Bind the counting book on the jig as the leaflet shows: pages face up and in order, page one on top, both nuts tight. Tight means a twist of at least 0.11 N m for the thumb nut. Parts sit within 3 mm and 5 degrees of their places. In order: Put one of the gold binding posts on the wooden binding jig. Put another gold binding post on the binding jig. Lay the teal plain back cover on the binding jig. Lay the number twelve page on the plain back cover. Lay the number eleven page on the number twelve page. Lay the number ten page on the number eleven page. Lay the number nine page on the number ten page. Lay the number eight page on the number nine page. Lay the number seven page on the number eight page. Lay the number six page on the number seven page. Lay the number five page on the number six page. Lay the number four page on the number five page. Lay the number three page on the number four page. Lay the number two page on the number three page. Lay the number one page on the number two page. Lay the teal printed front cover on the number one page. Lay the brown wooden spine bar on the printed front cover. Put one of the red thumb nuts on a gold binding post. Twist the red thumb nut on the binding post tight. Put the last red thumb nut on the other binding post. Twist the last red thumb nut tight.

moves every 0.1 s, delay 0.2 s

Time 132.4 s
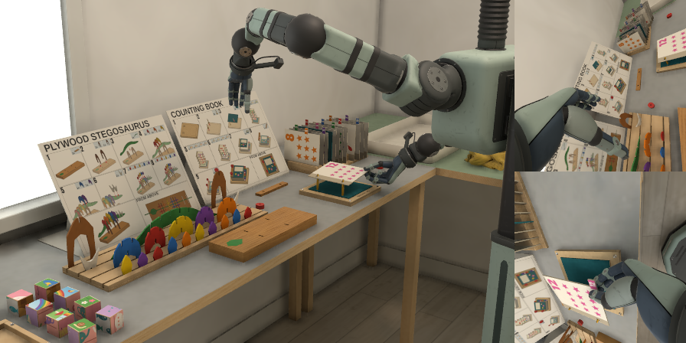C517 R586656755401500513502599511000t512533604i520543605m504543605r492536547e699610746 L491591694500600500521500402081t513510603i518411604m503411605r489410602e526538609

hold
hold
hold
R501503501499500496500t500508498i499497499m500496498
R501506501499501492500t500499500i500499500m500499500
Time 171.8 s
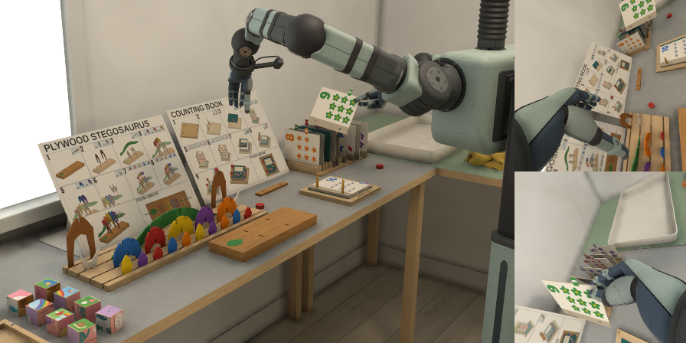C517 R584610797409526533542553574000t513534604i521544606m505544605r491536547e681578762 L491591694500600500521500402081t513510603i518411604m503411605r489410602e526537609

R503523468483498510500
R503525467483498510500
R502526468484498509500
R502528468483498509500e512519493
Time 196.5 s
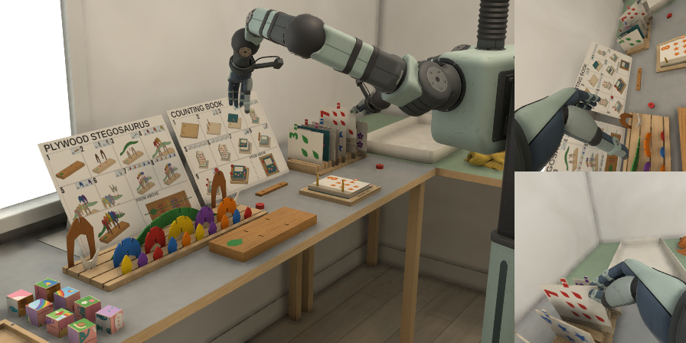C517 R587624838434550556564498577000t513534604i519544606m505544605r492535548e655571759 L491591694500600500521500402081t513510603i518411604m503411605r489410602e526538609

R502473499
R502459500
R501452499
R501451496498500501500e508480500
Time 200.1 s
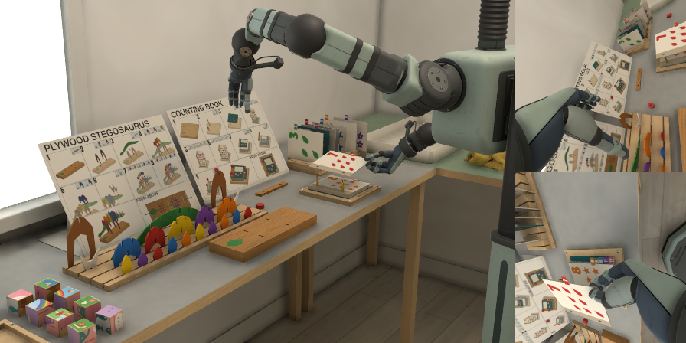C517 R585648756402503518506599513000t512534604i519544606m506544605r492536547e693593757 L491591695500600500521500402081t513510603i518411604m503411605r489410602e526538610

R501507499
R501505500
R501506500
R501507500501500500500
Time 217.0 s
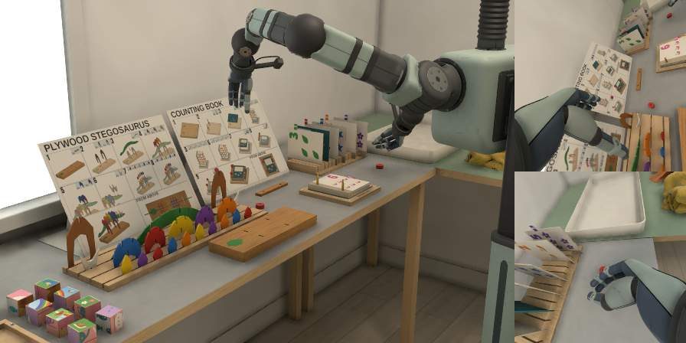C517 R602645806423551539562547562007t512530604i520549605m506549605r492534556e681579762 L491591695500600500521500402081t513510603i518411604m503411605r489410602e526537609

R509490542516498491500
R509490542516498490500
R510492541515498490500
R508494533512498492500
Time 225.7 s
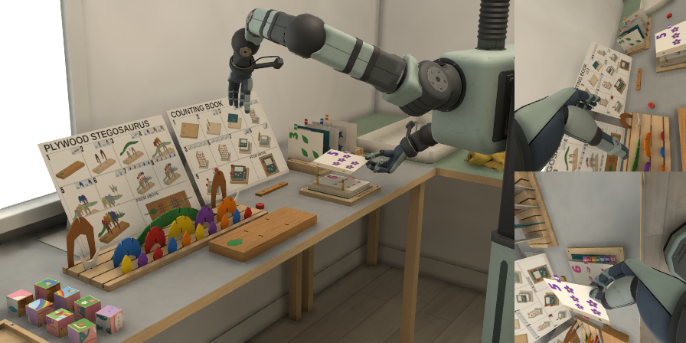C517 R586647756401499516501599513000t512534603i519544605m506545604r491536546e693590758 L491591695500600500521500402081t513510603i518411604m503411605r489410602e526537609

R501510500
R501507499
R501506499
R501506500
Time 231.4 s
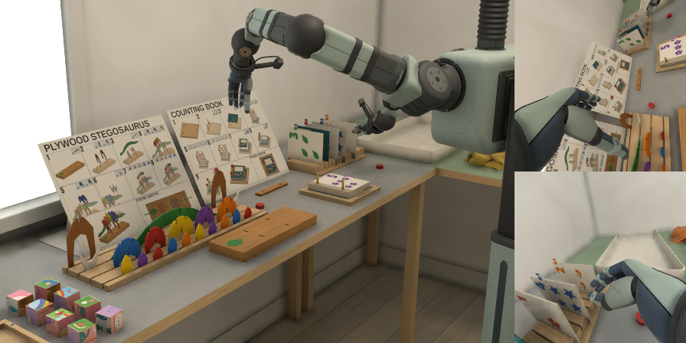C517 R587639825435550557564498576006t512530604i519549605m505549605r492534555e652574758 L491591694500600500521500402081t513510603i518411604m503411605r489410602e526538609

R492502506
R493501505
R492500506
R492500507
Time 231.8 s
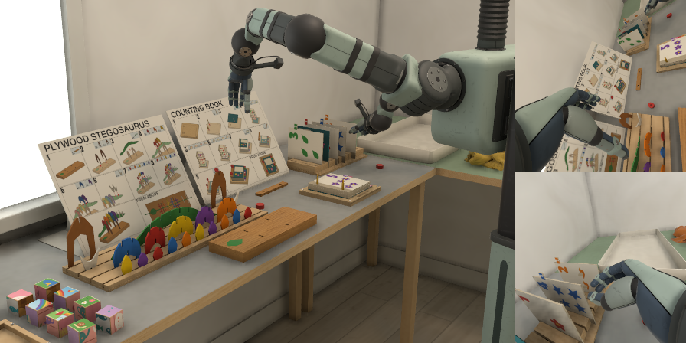C517 R585640827435550557564498576006t512530604i519549605m505549605r492534555e648576757 L491591695500600500521500402081t513510603i518411604m503411605r489410602e526538609

R493500507499500501500
R495499506
R496499504500500500500
R497499503
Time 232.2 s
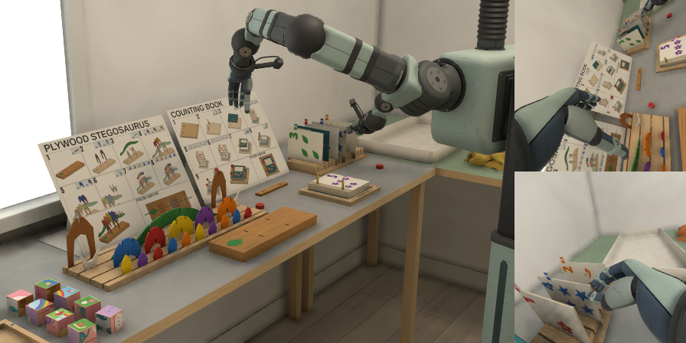C517 R581640830434550556564499576006t512530604i519549605m505549605r492534555e644578754 L491591694500600500521500402081t513510603i518411604m503411605r489410602e526538609

R499499501
hold
hold
Ri500499500m500498500
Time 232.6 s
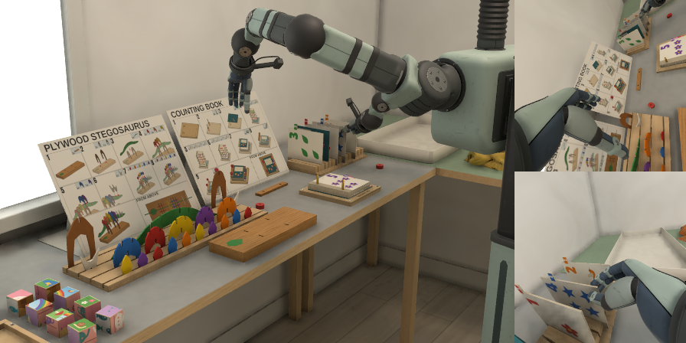C517 R579640832434550556564499576006t512530604i519549605m505549605r492534555e642580753 L491591694500600500521500402081t513510603i518411604m503411605r489410602e526538609

Rt501503500i500496500m500495500
R501499500
Rt500503500i500496500m500495500
Rt500501500i500497500m500498500
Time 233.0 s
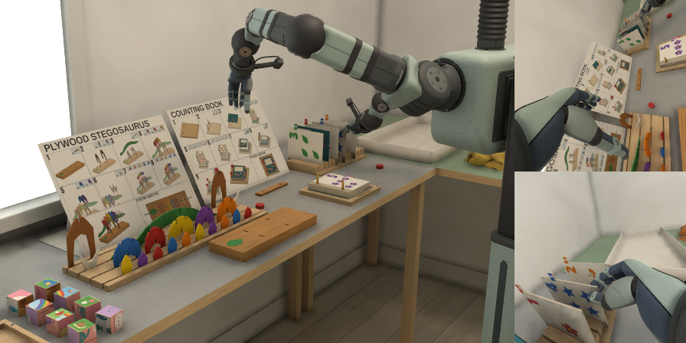C517 R579640832434550556564499576004t512531604i520548605m505547605r492534555e642580753 L491591694500600500521500402081t513510603i518411604m503411605r489410602e526538609

Rt501505498i500498499m500497498r500500499
Rt501512496i499496498m499495497r500500497
Rt502516493i498494497m499493496
R502498499t502515494r500500498
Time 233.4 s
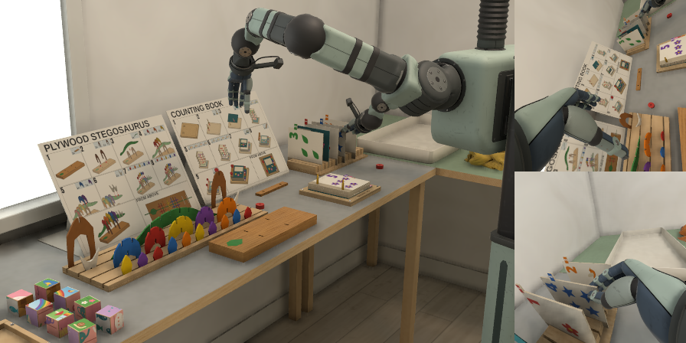C517 R578640832434550556564499576000t512532604i520544605m505544606r492534555e641580753 L491591694500600500521500402081t513510603i518411604m503411605r489410602e526538609

R502495499t502515494i499493497m500492496r500500498
R502490500i499493497r500500498
R502483499r500500498
R502478499r500500498
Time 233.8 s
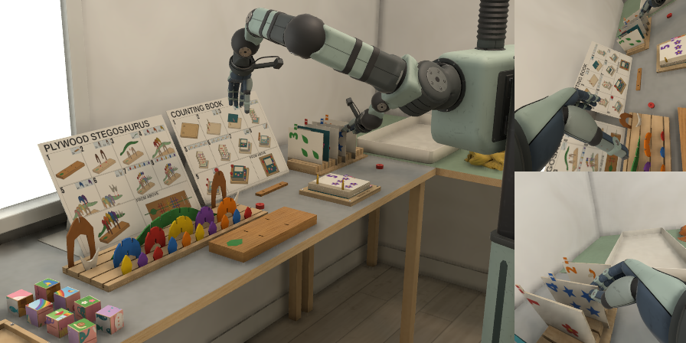C517 R579639832434550556564499576000t513534604i519544605m505544605r492534552e642580753 L491591694500600500521500402081t513510603i518411604m503411605r489410602e526538609

R501475500
R501476500r500501498
R501481499
R502487499
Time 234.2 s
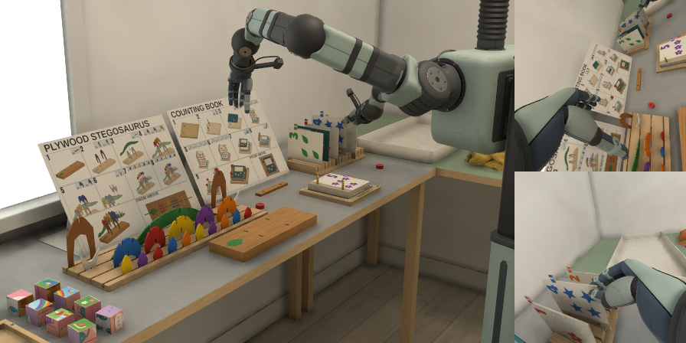C517 R579631832434550556565499576000t513534604i520544605m506544605r492534550e644573755 L491591694500600500521500402081t513510603i518411604m503411605r489410602e526538609

R502493500r500501499
R502497500
hold
hold
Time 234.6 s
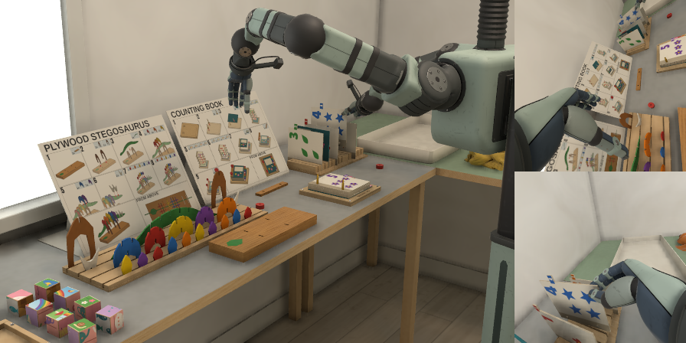C517 R579625832434550556565499576000t513534604i520544605m506544605r492535548e645569756 L491591694500600500521500402081t513510603i518411604m503411605r489410602e526538609

R502485499
R502470499
R501457500
R502451498
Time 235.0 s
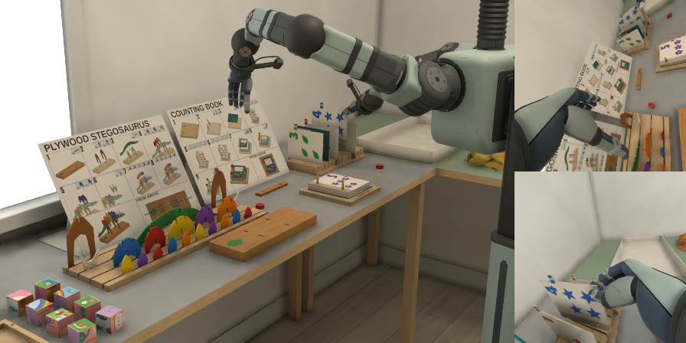C517 R579623832434550556565499576000t513534604i520544605m506543605r492536547e646568756 L491591695500600500521500402081t513510603i518411604m503411605r489410602e526538609

R502456488497500504500
R501468477493500507500
R502485468490500511500
R503501462488500513500
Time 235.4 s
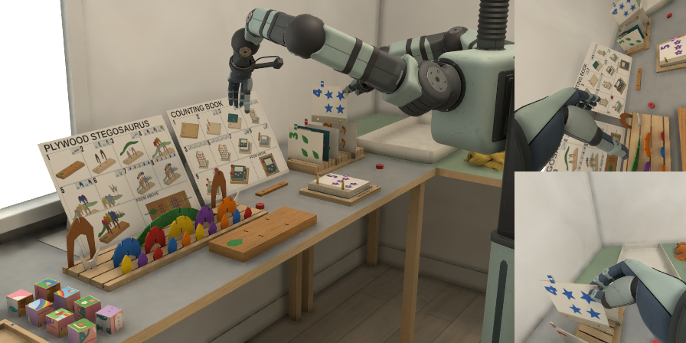C517 R579604830433550555565502576000t513534604i520544605m506543605r492536547e650556757 L491591694500600500521500402081t513510603i518411604m503411605r489410602e526538609

R503511460486500513500
R503514460485500513500
R504516462486500513500
R505518463486499513500
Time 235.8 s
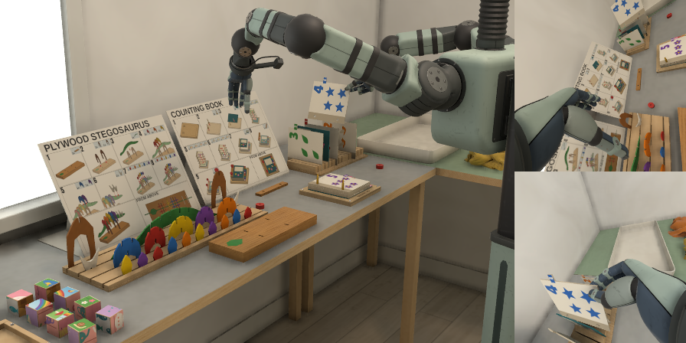C517 R579602814425546547562526574000t513534604i520544605m506543605r492536547e658554759 L491591694500600500521500402081t513510603i518411604m503411605r489410602e526538609

R505520464486499513500
R505521465486499513500
R506524466485499512500
R506525467485498512500e520522505
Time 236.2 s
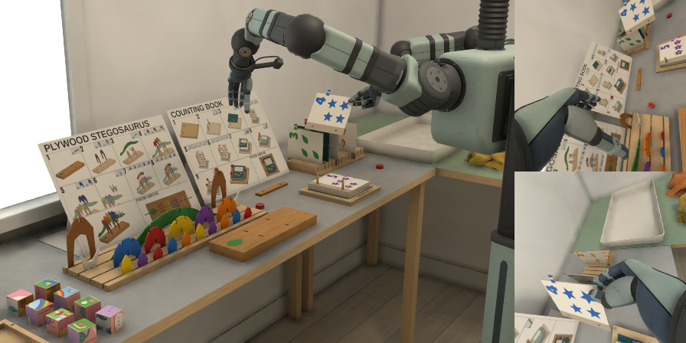C517 R579610797416539538554553566000t513534604i520544605m506544605r492536547e665558761 L491591694500600500521500402081t513510603i518411604m503411605r489410602e526538609

R507526467485498513500
R507526469486498513500
R507527470486498512500
R507528470485498512500i499494498r500501499
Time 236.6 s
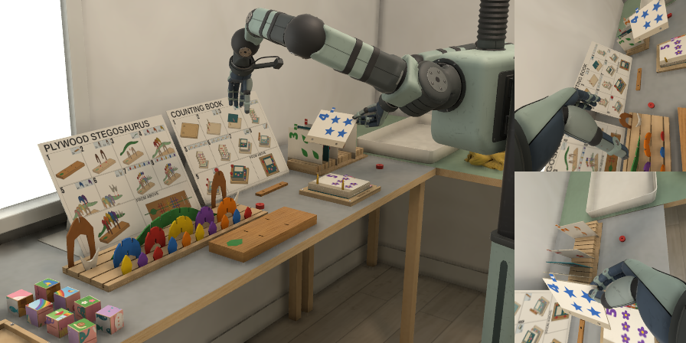C517 R580620784409531529542573554000t513534604i520544605m506543605r492536547e674567763 L491591694500600500521500402081t513510603i518411604m503411605r489410602e526538609

R508528470485498513500
R508528471486497513500
R508527472486497513500
R508526474486498512500
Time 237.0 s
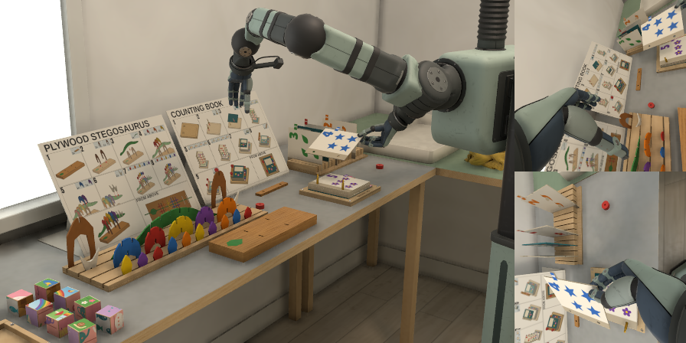C517 R583634769404517521523591535000t513534604i520544605m506544605r492537547e684577762 L491591694500600500521500402081t513510603i518411604m503411605r489410602e526538609

R506520480489499510500
R505514485492499508500
R503507493
hold
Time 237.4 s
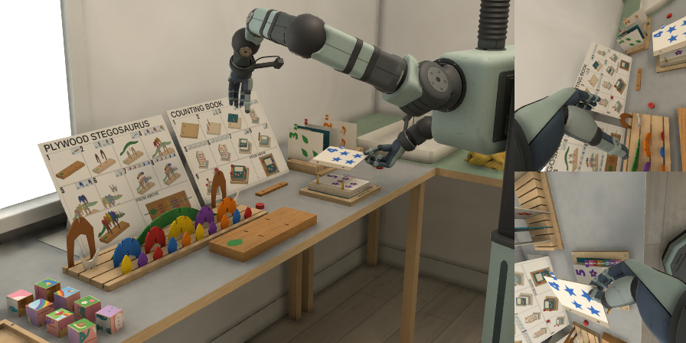C517 R586645758401503515506598517000t513534604i520544605m506544605r492537547e691587759 L491591695500600500521500402081t513510603i518411604m503411605r489410602e526538609

hold
hold
R501499499
R501500499
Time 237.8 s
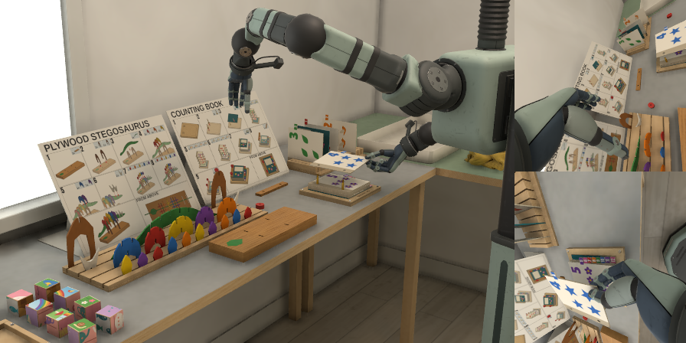C517 R586647756401500515502599514000t513534604i520544605m506544605r492537547e692589758 L491591695500600500521500402081t513510603i518411604m503411605r489410602e526538609

R501503499
R501506498500500499500
R501510499e497507498
R501513500e497510497
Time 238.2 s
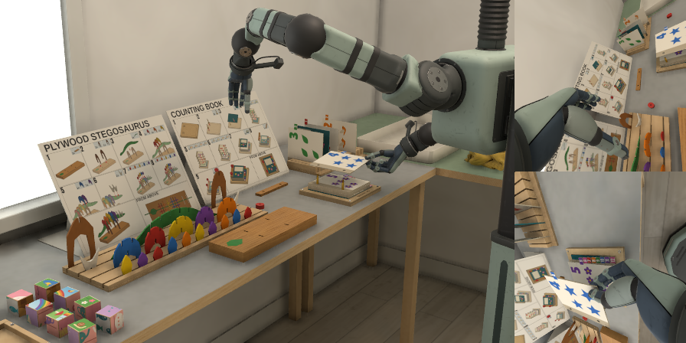C517 R586647756401500515502599514000t513534604i520544605m506544605r492537547e692590758 L491591695500600500521500402081t513510603i518411604m503411605r489410602e526538609

R501511499
R501507499
R501506499
R501506500
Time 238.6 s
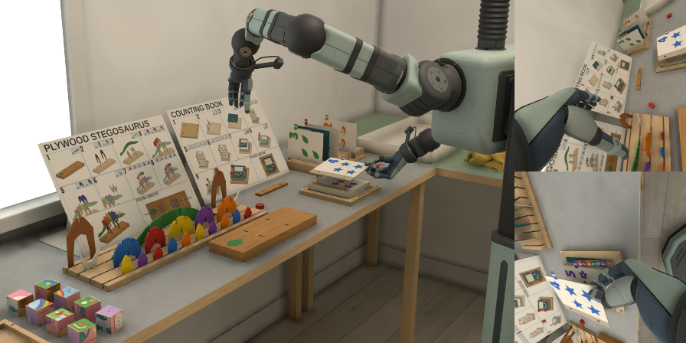C517 R586652756401501515503599514000t513534604i520544605m506544605r492537547e691593757 L491591695500600500521500402081t513510603i518411604m503411605r489410602e526538609

R501506500501500499500
R501507499
R501505499501500499500
hold
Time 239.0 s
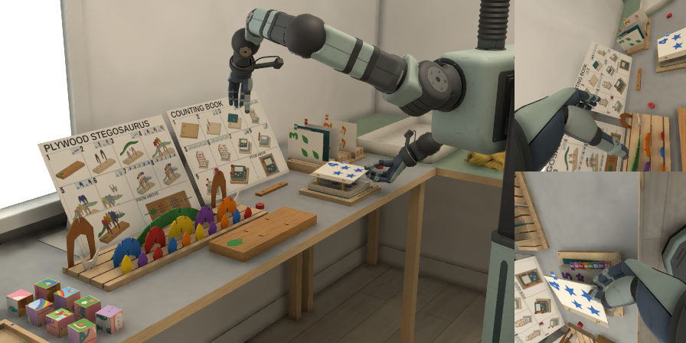C517 R586655756401501515504599514000t513534604i520544605m506544605r492537547e690594757 L491591694500600500521500402081t513510603i518411604m503411605r489410602e526538609

hold
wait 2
R500499500
hold
hold
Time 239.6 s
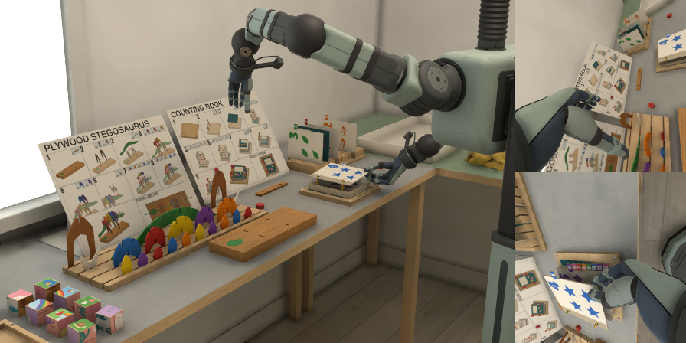C517 R586657756401503515505599515000t513534604i520544605m506543605r492537547e690595757 L491591695500600500521500402081t513510603i518411604m503411605r489410602e526538609

hold
R500498498506501495500t501508497i499497499m499496498
R499498496511502489500t501500500i500499500m500499500
R498498496508502485500t500499500i500501500m500501500
R498499496503503483500
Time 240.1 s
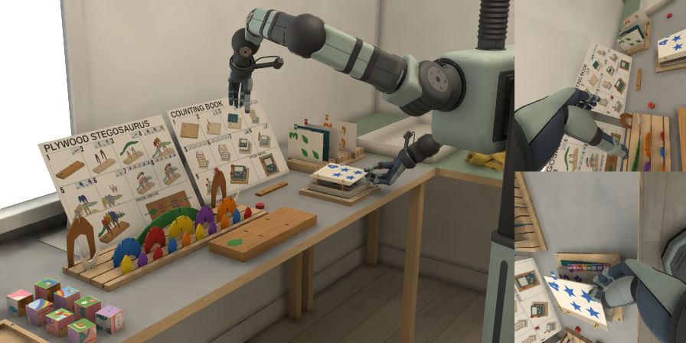C517 R586657756401504515506599516000t513534604i520544605m506543605r492537547e688594757 L491591695500600500521500402081t513510603i518411604m503411605r489410602e526538609

R499499498500504483500t499500500i500501500m500501500
R500500500497505484500t499499500i500501500m500501500
R501500501495505485500t500498500i500502500m500502500e468495499
R502501501494505486500i500502499
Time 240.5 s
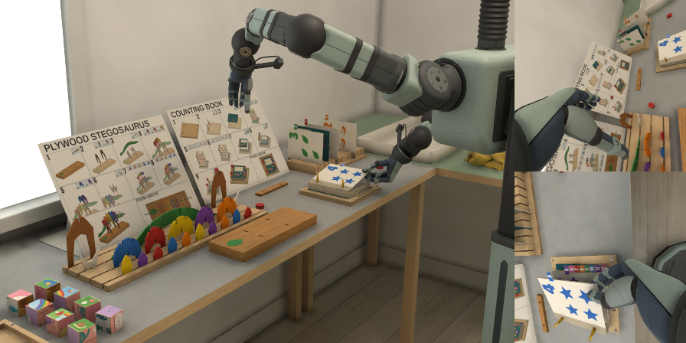C517 R585657754405524520529593525001t514532604i521546605m506545605r492537547e678590759 L491591695500600500521500402081t513510603i518411604m503411605r489410602e526537609

R506503502494504489500t500500499
R512504504494503493500t500501500
R518505506494502498500t500502500
R522505508494500502500
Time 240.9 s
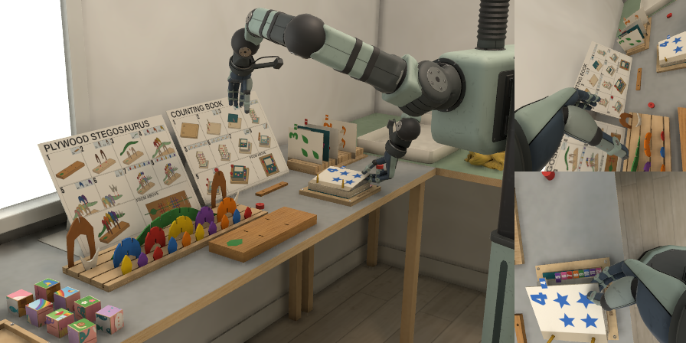C517 R586658755415547524551585514005t513530604i521548605m506547605r492537547e667588759 L491591694500600500521500402081t513510603i518411604m503411605r489410602e526537609

R520498510499498502500t500501500i500500501
R516489513505497500500t499499500i500501501m500502500r500498503
R507485517511496498500m499502500r500497505
R500486521515494497500t499498501i499500500r500498506e498494501
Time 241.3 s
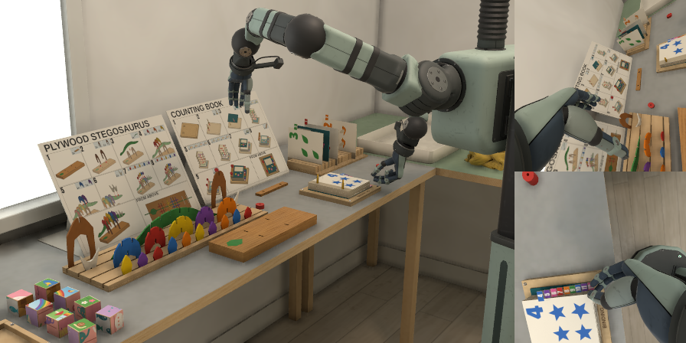C517 R594660758415549521551585508003t514532604i521548605m506547605r492537547e676587760 L491591695500600500521500402081t513510603i518411604m503411605r489410602e526538609

R495486524516494496500r500499505e493495501
R492486525517495495500r500500504
R488486525517495494500
R486487525517496493500
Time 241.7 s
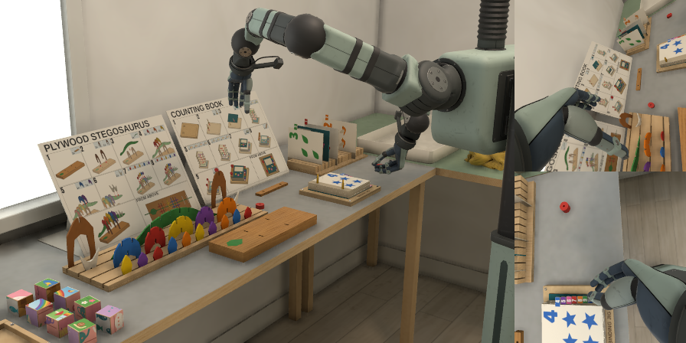C517 R595654766416548523553581526006t513530604i520549605m506549605r492534552e677583761 L491591694500600500521500402081t513510603i518411604m503411605r489410602e526537609

R483487525517497493500
R482488524516497493500
R480488524517497493500
R479489523517498492500
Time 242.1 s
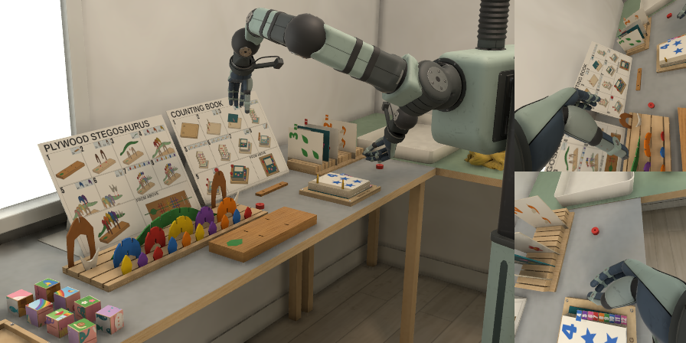C517 R590648778419550530558566548007t512530605i520549605m506549605r492534555e667579761 L491591695500600500521500402081t513510603i518411604m503411605r489410602e526537609

R478490522516498492500
R478490520516498491500
R479492518516498491500
R479493517516499491500
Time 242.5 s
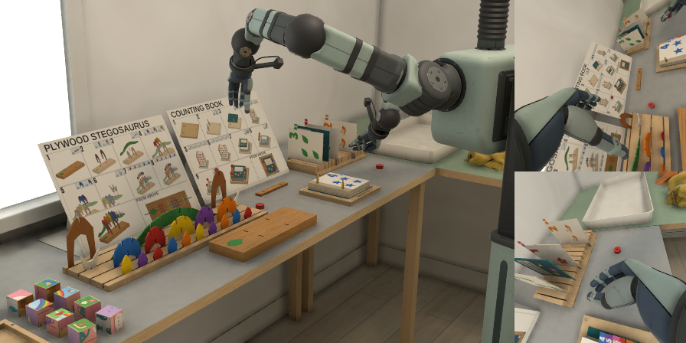C517 R580643789423551539562544565007t512530605i520549605m506549605r492534555e653577758 L491591694500600500521500402081t513510603i518411604m503411605r489410602e526537609

R481494515515499491500
R483495512514498491500
R487497509511499492500
R491498506509499494500
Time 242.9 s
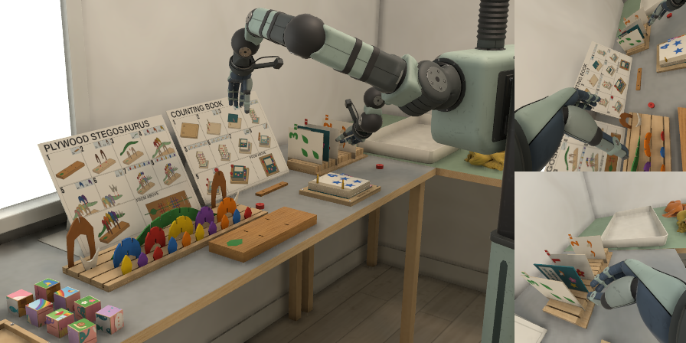C517 R569640799430551551565514575007t512530605i520549605m506549605r492534555e639577752 L491591694500600500521500402081t513510603i518411604m503411605r489410602e526537609

R497499502
hold
R502499500
hold
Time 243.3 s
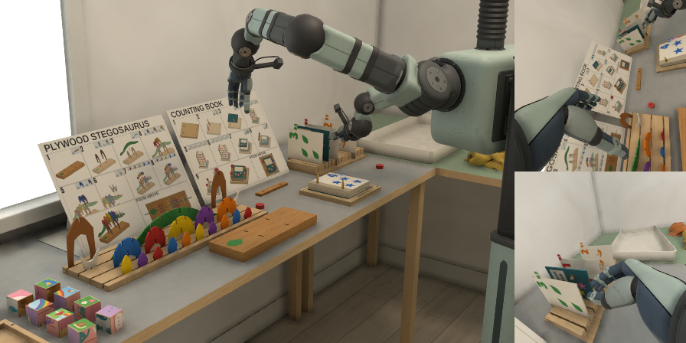C517 R565639802434550556564499577007t512530605i520549605m506549605r492534555e632578747 L491591694500600500521500402081t513510603i518411604m503411605r489410602e526537609

R501500500
R497501503
R494502506
R494501507500501500500
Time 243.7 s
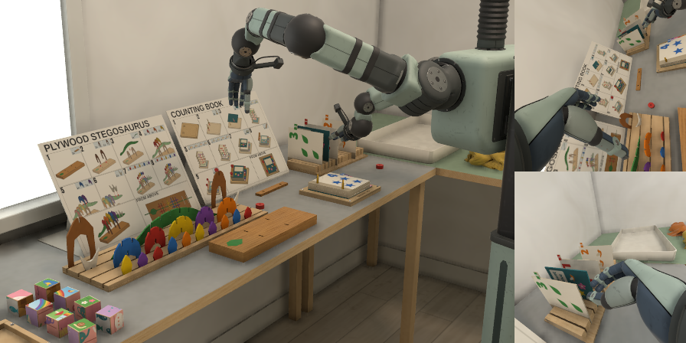C517 R565639802434550556564499577007t512530605i520549605m506549605r492534555e632578747 L491591694500600500521500402081t513510603i518411604m503411605r489410602e526537609

R495501506
R493500507
R491499508
R492499507
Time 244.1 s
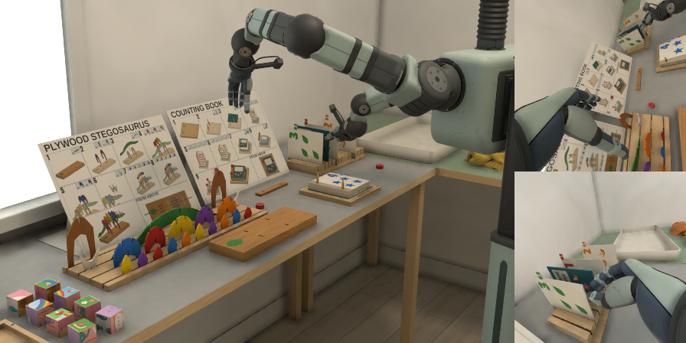C517 R561640805435550557565499576007t512530605i520549605m506549605r492534555e629580744 L491591694500600500521500402081t513510603i518411604m503411605r489410602e526537609

R495499505
R497499504
R497499503
R499499502
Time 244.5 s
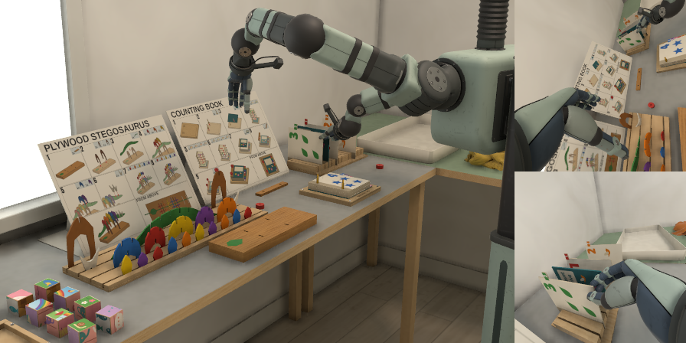C517 R557640808435550557565499576007t512530605i520549605m506549605r492534555e626583740 L491591694500600500521500402081t513510603i518411604m503411605r489410602e526537609

hold
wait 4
R503499499
hold
hold
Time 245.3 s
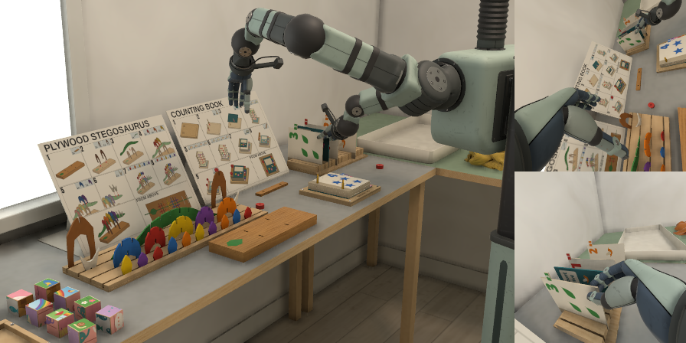C517 R556640810435550557565499576007t512530605i520549605m506549605r492534555e624584738 L491591694500600500521500402081t513510603i518411604m503411605r489410602e526537609

hold
Rt500505500i500496500m500496500
Rt500506500i500495500m500495500
Rt500506500i500494500m500495500
Rt500504498i500499499m500499499
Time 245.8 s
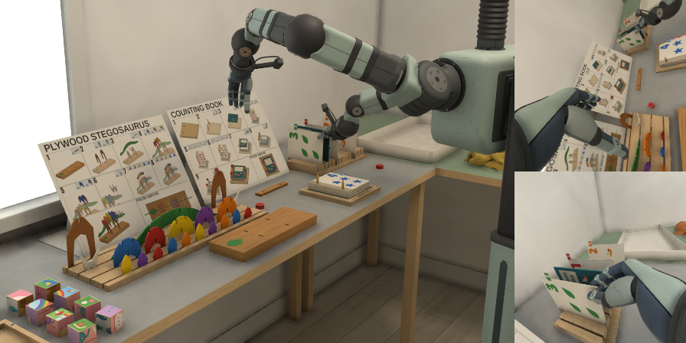C517 R556640810435550557565499576003t512532605i520547606m506547605r492534555e624584739 L491591694500600500521500402081t513510603i518411604m503411605r489410602e526537609

Rt501510496i499496498m499497498r500500499
R502499499t502516493i498494496m499494496r500500497
Rt502518492i498492496m499493496
Rt502517493r500500498
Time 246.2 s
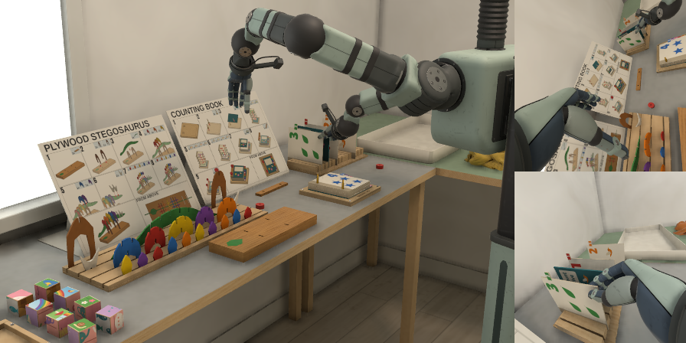C517 R556640810434550557565499576000t512534605i520545605m505545605r492534555e624584739 L491591694500600500521500402081t513510603i518411604m503411605r489410602e526537609

R502496499r500500498
R502492499r500500498
R502486499r500500498
R502481499
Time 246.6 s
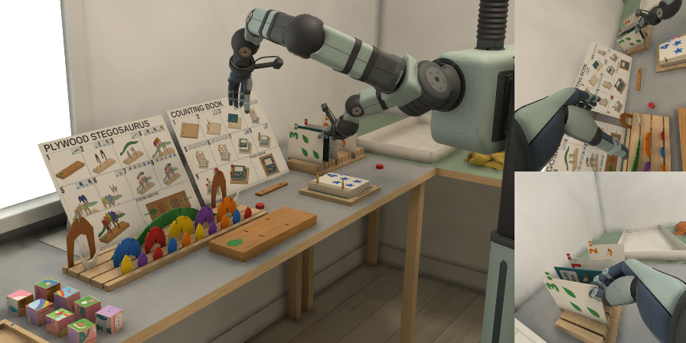C517 R556639809435550557565499576000t512535604i520545605m505545605r492534551e624583739 L491591694500600500521500402081t513510603i518411604m503411605r489410602e526537609

R502476499r500500498
R502475499
R502477500501500500500
R502483500r500501499
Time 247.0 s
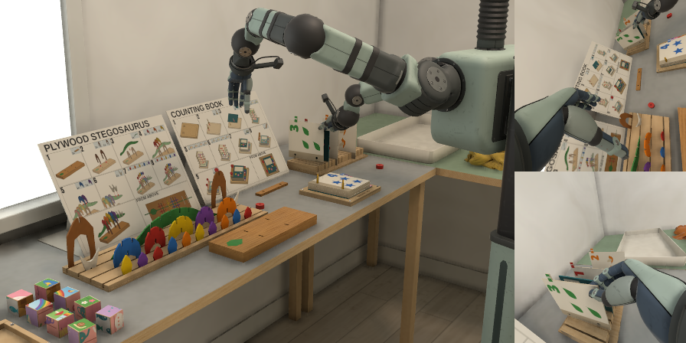C517 R556632809435550557565499576000t512535604i520545605m505545605r492534550e626578741 L491591694500600500521500402081t513510603i518411604m503411605r489410602e526537609

R502490499
hold
hold
Rr500501499
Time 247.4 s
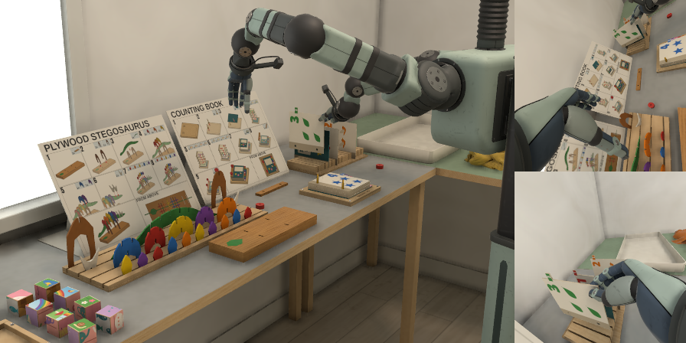C517 R556625809435550557565498576000t512535604i520545605m505545605r492535548e627573743 L491591694500600500521500402081t513510603i518411604m503411605r489410602e526537609

hold
R503499497498500502500
R505500493495500506500
R508501489492500509500
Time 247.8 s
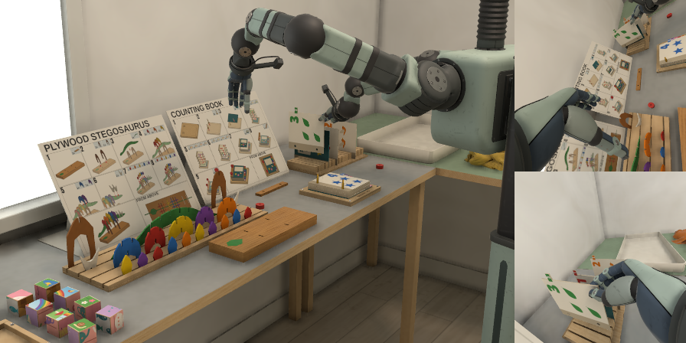C517 R556625809435550557565499576000t512535604i520545605m505545605r492536547e627573743 L491591694500600500521500402081t513510603i518411604m503411605r489410602e526537609

R510502484489500512500
R512503481487500514500
R513504479487499514500
R514504478487499513500
